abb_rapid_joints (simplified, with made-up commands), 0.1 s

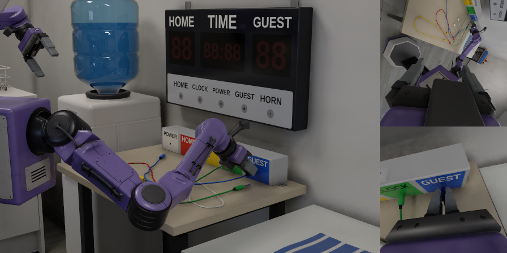R joints 148 127 49 113 19 79 7, 442 -643 846, 62 -43 -65, -58 -82 0, 13. L joints 156 21 35 78 46 -103 42, 462 62 1151, -21 -67 -71, -19 -69 70, 94. Torso joints 602. Camera -1029 -911 1305, 93 29 -21, 30 -95 0
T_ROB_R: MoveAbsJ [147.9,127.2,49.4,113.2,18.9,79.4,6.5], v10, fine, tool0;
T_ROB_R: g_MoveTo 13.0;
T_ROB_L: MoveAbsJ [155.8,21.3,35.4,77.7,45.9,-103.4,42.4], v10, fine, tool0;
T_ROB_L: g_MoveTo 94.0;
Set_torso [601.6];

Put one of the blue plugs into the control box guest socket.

T_ROB_R: MoveAbsJ [150.6,125.8,46.1,109.8,18.4,75.2,8.2], v150, fine, tool0;
T_ROB_R: g_MoveTo 0.0;
T_ROB_L: MoveAbsJ [155.3,20.9,35.5,77.0,46.0,-103.6,42.5], v30, fine, tool0;
